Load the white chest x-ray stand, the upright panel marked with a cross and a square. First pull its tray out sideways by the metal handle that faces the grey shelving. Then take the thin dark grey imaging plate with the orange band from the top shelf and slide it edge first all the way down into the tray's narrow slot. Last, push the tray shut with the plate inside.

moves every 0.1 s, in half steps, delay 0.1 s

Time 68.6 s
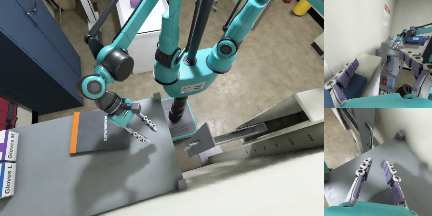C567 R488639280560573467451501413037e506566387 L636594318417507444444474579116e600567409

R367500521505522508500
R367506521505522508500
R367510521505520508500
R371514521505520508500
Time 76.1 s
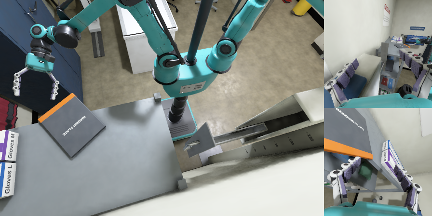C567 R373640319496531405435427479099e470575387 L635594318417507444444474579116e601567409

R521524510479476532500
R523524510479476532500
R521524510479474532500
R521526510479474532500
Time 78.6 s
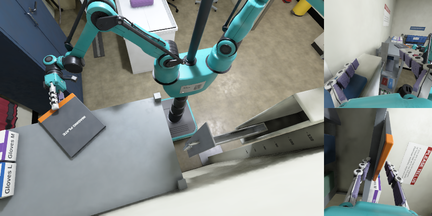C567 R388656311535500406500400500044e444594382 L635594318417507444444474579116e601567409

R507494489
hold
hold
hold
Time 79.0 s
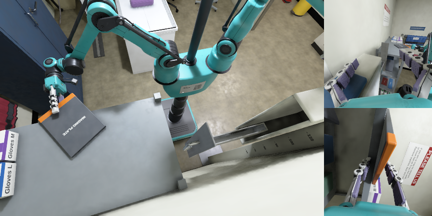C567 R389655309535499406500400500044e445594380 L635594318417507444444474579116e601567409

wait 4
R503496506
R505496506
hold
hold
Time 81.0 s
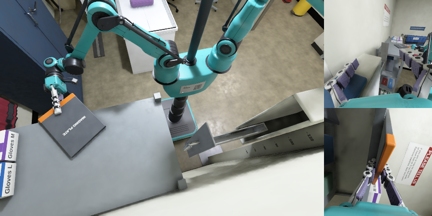C567 R389655309535500406500400500013e445594380 L635594318417507444444474579116e601567409

R502442504e500448500 L502446504e500448500
R503438506e498448500 L505446506e500444500
R503446506e496456500 L505454506e502450500
R502464504e496474498 L503470506e500468500
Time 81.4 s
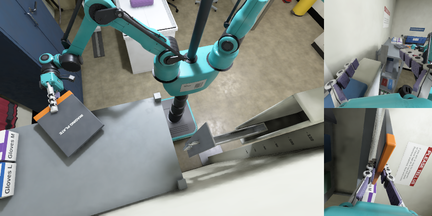C567 R389649308535501406501400499013e446586381 L635587317417507444444474579116e601559409

R502484504496500496500
hold
hold
R502492504
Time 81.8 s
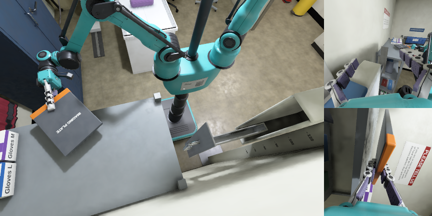C567 R389644309535500406500400500013e445582380 L635583318417507444444474579116e601555409

hold
R504492504
R514482495502502502500
R524470483509504505500
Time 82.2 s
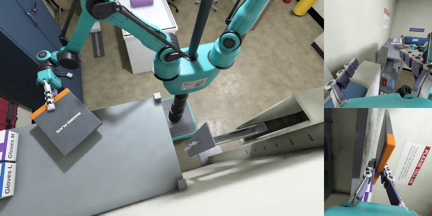C567 R389644309535500406500400500013e446582380 L635583318417507444444474579116e601556409

R545448467519506510500
R562432454525510513500
R575418446530512517500
R579414442532512519500
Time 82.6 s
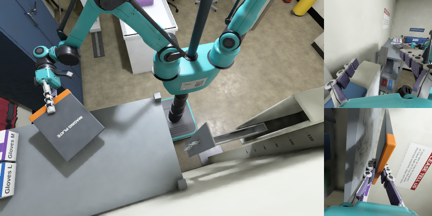C567 R395638303532512406506401489013e458572380 L635583318417507444444474579116e601556409

R579412442532512519500
R577412442532512519500
R575412442530512519500
R577412442530512519500
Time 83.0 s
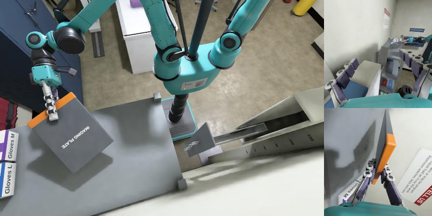C567 R408624292521537409517407466013e485559382 L636583318417507444444474579116e600555409

R581412446530512519500
R587414449532512521500
R596418458532510521500
R603424465532510519500
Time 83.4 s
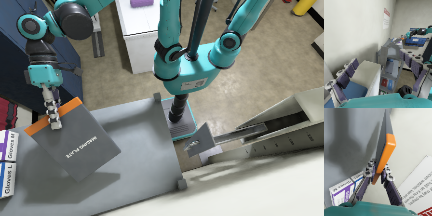C567 R422610282508558419525420445013e507555389 L635583318417507444444474579116e600555409

R610432477530510517500
R615442488528510517500
R621454502526510515500
R624464516524508516500
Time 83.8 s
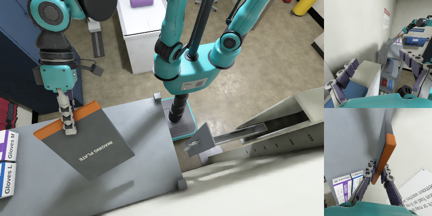C567 R440599276493574433530438428013e516556398 L636583318417507444444474579116e600555409

R625474527521506512500
R624484538519506510500
R621496546517506508500
R620504552515506509500
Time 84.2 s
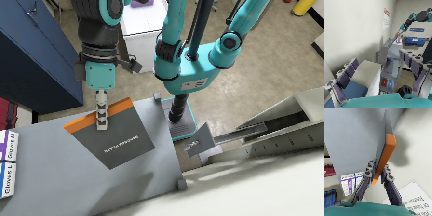C567 R462594279482582446532453418013e518558410 L636583318417507444444474579116e600555409

R618508556515504507500
R617510559515504505500
R615512559515504505500
R615512559515504505500
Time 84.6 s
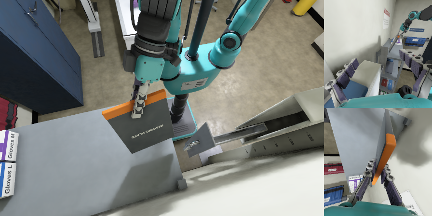C567 R483596288475586455531463412013e513561421 L636583318417507444444474579116e600555409

R617512559515504507500 L498498502
R617512559515504505500
R617514559515504507500
R617514559515504505500
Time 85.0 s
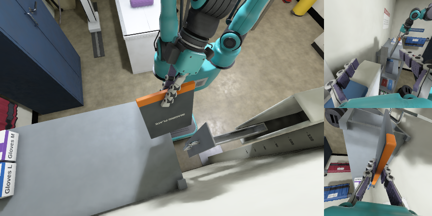C567 R501598297469587462531472409013e501562424 L636583318417507444444474579116e600555409

R617512559517506506500
R617512559517506504500
R618514556517506506500
R622516550517504506500
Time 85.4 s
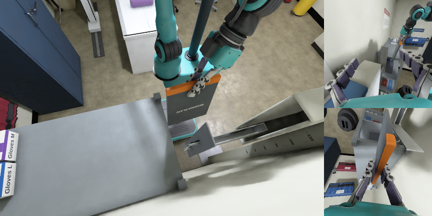C567 R524601307463589472529482406013e493561416 L636583318417507444444474579116e600555409

R624518532517504506500
R624522512515504505500
R614528476512504503500
R601530444510504503500
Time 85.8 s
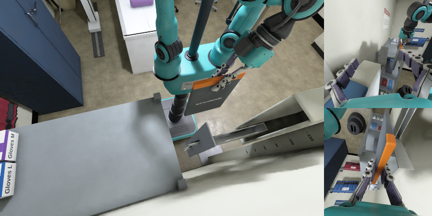C567 R545605313458589481527492404013e497557401 L636583318417507444444474579116e600555409

R580532414
R560530395
R543528389
R533526392
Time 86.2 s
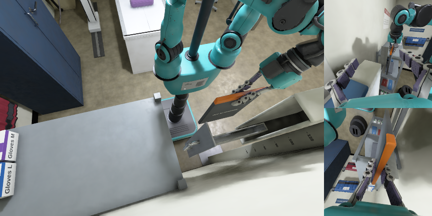C567 R561610300456588486525497403013e513555385 L636583318418507444444474579116e600555409

R525528413
R518528442
R509520471
hold
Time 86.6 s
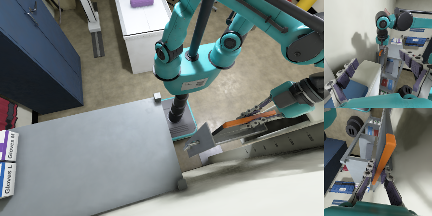C567 R567616284456589486525497403013e523558374 L636583318417507444444474579116e600555409

R496498500
hold
R496496502502500500500
hold
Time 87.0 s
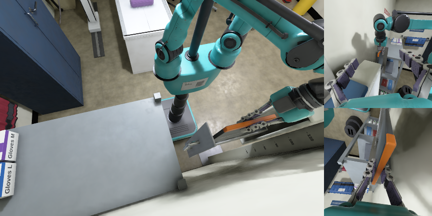C567 R567618283456589485525497403013e524558372 L636583318417507444444474579116e600555409

hold
R496494502
hold
hold
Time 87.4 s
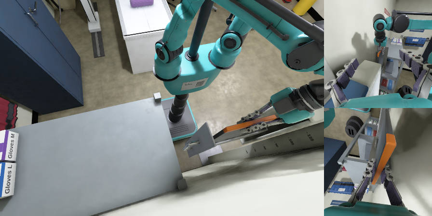C567 R568618282456589486525498403013e524559372 L636583318417507444444474579116e600555409

R490494503500500502500
R490494503
hold
hold
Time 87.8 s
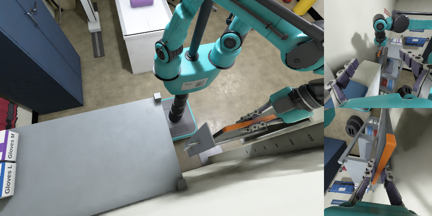C567 R567618283455588487525498403013e524558372 L636583318417507444444474579116e600555409

hold
hold
R496510502500500498500
R498530502
R498550500
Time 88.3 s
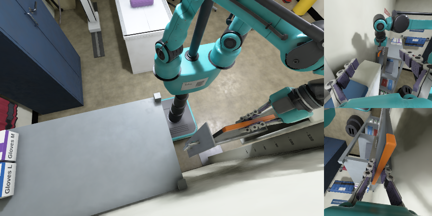C567 R567618283455588487525498403013e524558372 L636583318417507444444474579116e600555409

R500560502
R498566502
R498568504
R496568502
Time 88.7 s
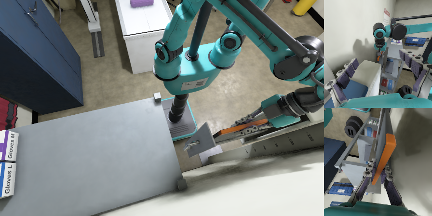C567 R567629282456589487525498403013e525559371 L636583318417507444444474579116e600555409

R496568502
R496560502
R498550502
R498534502
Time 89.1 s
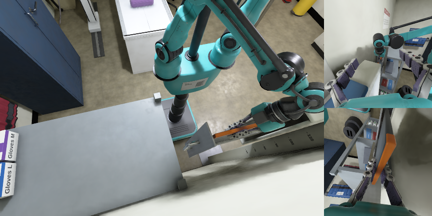C567 R567640282456589487525498403013e527560369 L636583318417507444444474579116e600555409

R498520502
R496508504
hold
hold
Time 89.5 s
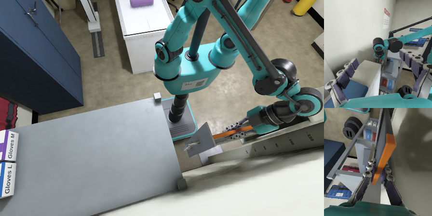C567 R567646282456589486525498403013e528560368 L636583318417507444444474579116e600555409

hold
R498502500
R498496500500500500500
hold
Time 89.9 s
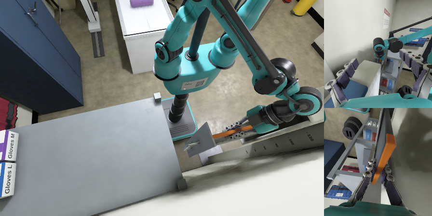C567 R567646282456589486525497403013e528560368 L636583318417507444444474579116e600555409

hold
hold
R496494502500500500500
hold
hold
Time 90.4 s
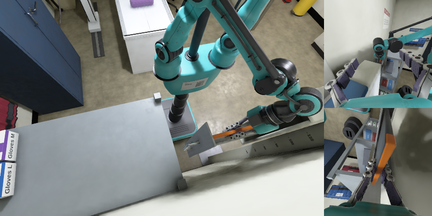C567 R567646282456589486525498403013e528560368 L636583318417507444444474579116e600555409

hold
R496494504500500500537
R496496504
hold
R498498502
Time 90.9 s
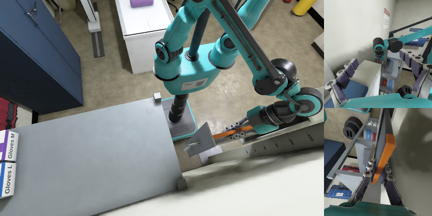C567 R567646282455588487525498403015e528560368 L636583318417507444444474579116e600555409

hold
hold
hold
hold
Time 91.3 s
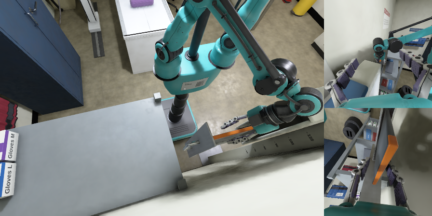C567 R567647282455588487525498403050e528560368 L636583318417507444444474579116e600555409

hold
hold
hold
R498498500500500498500
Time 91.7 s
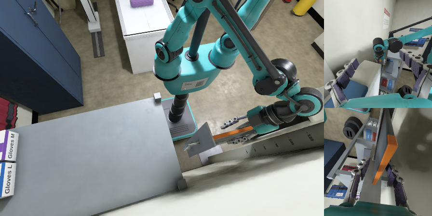C567 R567647282455588487525498403050e528560368 L636583318417507444444474579116e600555409

hold
hold
hold
hold
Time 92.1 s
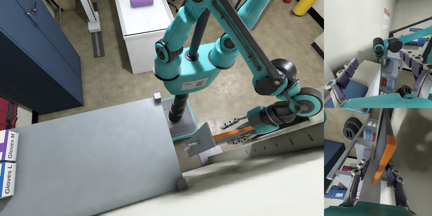C567 R567647282456589487525498403050e528560368 L636583318417507444444474579116e600555409

hold
hold
hold
hold
R496478502500500498500
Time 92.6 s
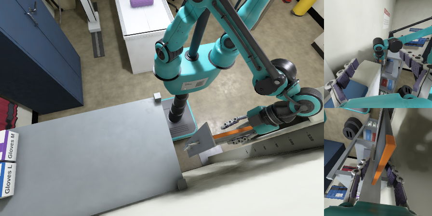C567 R567647282456589487525498403050e528560368 L636583318417507444444474579116e600555409

R494454503501500494500
R492420501501502490500
R488392501501504486500
R482374498500506480500
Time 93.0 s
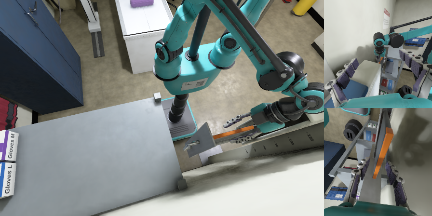C567 R567638282459590488525498403050e526559370 L636583318417507444444474579116e600555409

R472370497501506474500
R455378493501508468500
R440392488502510462500
R426416483502512458500
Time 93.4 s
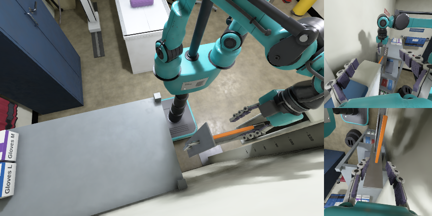C567 R562617281474596490520495402050e519557375 L636583318417507444444474579116e600555409

R418438482502514456500
R414460481499514454500
R413470479499512454500
R413476479502512456500
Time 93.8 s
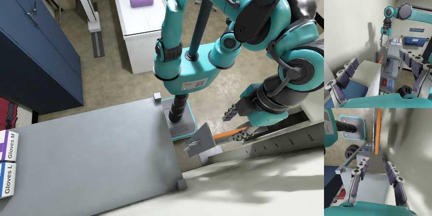C567 R549607277500600492510492401050e512556381 L636583318417507444444474579116e600555409

R413476479502512456500
R413478479502512456500
R413480479502512456500
R416486480502512456500
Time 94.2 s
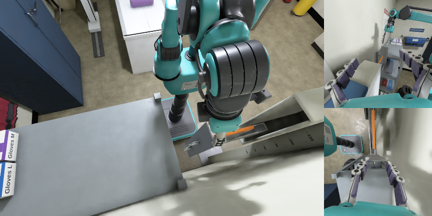C567 R534603273527596492501492400050e509555384 L636583318417507444444474579116e600555409

R422496480502514456500
R432516481502514456500
R446538479502512458500
R466570479502512458500
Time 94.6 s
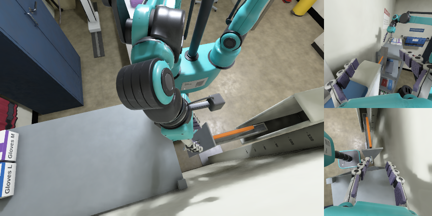C567 R521604269551585490491494401050e507556382 L636583318417507444444474579116e600555409

R486596481502510460500
R509606487502510464500
R528598495503508472500
R543564504502506482500
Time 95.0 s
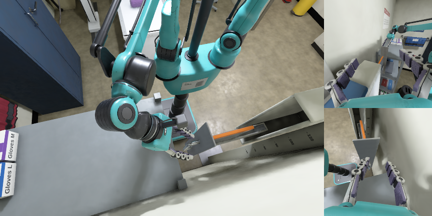C567 R519620266570571487484498401050e504556376 L636583318417507444444474579116e600555409

R547530511
R535506512
hold
hold
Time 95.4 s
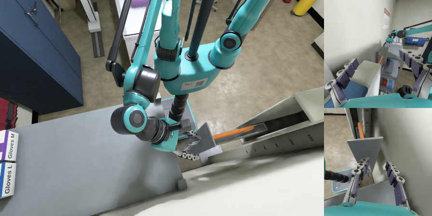C567 R526627267573567486482500402050e505557375 L636583318417507444444474579116e600555409

hold
hold
hold
hold
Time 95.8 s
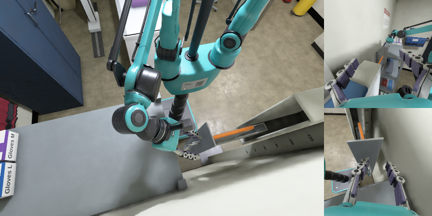C567 R526627267573567486482500402050e505557375 L636583318417507444444474579116e600555409

R502496504
hold
hold
hold
hold
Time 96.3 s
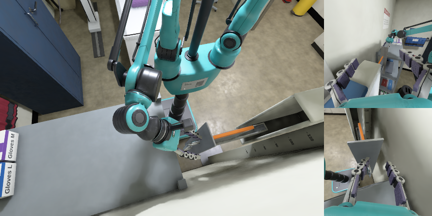C567 R527626267573567486482500402050e505556375 L636583318417507444444474579116e600555409

R513496505
R527496509
R548496515
R564496520
R587496525
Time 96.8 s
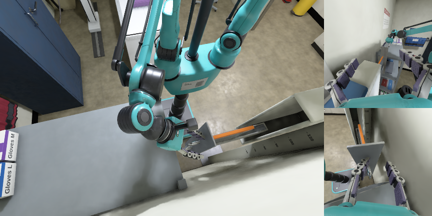C567 R530626268573567486482500402050e506556377 L635583318417507444444474579116e600555409

R604496530
R614496533
R616496534
R616496534
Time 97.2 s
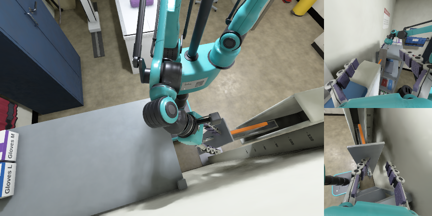C567 R546626272573567487482500402050e508556383 L635583318417507444444474579116e600555409

R614496535
R614496535
R614496533
R614496533
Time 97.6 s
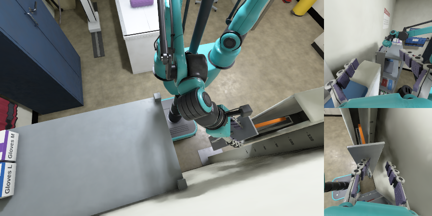C567 R567626277573567487482500402050e509555387 L636583318417507444444474579116e600555409

R614496533
R614496533
R612496533
R602496530
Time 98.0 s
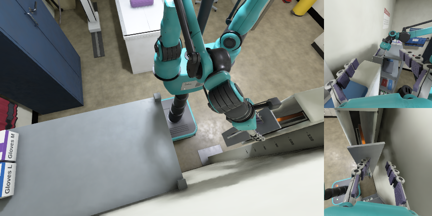C567 R587626282573567486482500402050e509555388 L636583318417507444444474579116e600555409

R585496526
R562496520
R542496514
R525496510
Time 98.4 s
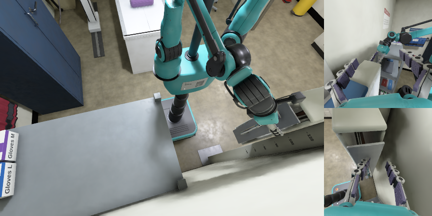C567 R603626286573567486482500402050e510555387 L636583318417507444444474579116e600555409

R515496509
R507496505
R506496503
hold
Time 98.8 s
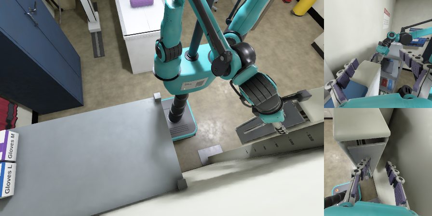C567 R606626288573567487482500402050e511555386 L636583318417507444444474579116e600555409

hold
R484490506
R461482510
R425472516
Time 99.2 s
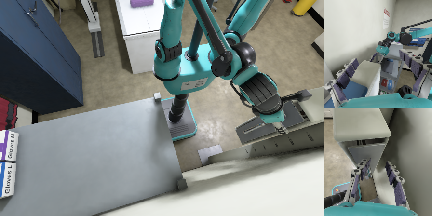C567 R606626288573567487482500402050e510555386 L635583318417507444444474579116e600555409

R396464521
R382460522
R382460522
R403468518
